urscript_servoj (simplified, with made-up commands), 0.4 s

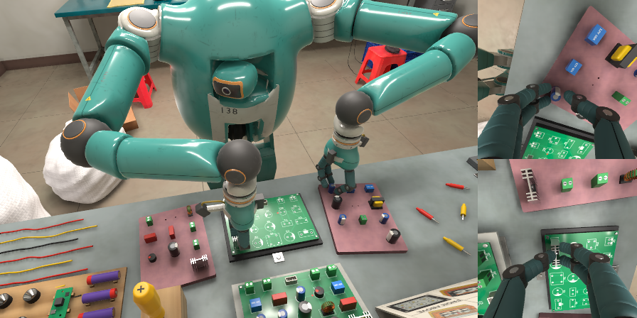R joints 79 39 -59 94 -104 98 68, 466 -81 55, -6 -2 -100, -100 -1 6, 2, tips 0 -10 145, 12 9 146, -12 9 146. L joints 85 68 -84 128 -102 74 99, 359 188 39, 1 0 -100, 95 32 1, 18, tips 0 18 145, 12 -17 147, -12 -17 147. Torso joints 457. Base. Camera 808 -127 594, -73 11 -67, 19 98 -4
right: servoj([1.3759, 0.6736, -1.0379, 1.6442, -1.8143, 1.7035, 1.1842])
right: rq_move(251)
right: set_thumb([0.000, -0.010, 0.145])
right: set_index([0.012, 0.009, 0.146])
right: set_middle([-0.012, 0.009, 0.146])
left: servoj([1.4880, 1.1904, -1.4606, 2.2393, -1.7804, 1.2984, 1.7331])
left: rq_move(218)
left: set_thumb([0.000, 0.018, 0.145])
left: set_index([0.012, -0.017, 0.147])
left: set_middle([-0.012, -0.017, 0.147])
set_torso([0.457])
set_base([0.000, 0.000, 0.0000])

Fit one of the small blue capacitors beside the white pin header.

right: servoj([1.3663, 0.6629, -1.0512, 1.6202, -1.8253, 1.6923, 1.1703])
right: rq_move(254)
right: set_thumb([0.000, 0.006, 0.137])
right: set_index([0.012, -0.003, 0.141])
right: set_middle([-0.012, -0.003, 0.141])
left: servoj([1.4886, 1.1899, -1.4601, 2.2358, -1.7782, 1.2982, 1.7298])
left: rq_move(247)
left: set_thumb([0.000, 0.012, 0.145])
left: set_index([0.012, -0.009, 0.147])
left: set_middle([-0.012, -0.007, 0.146])
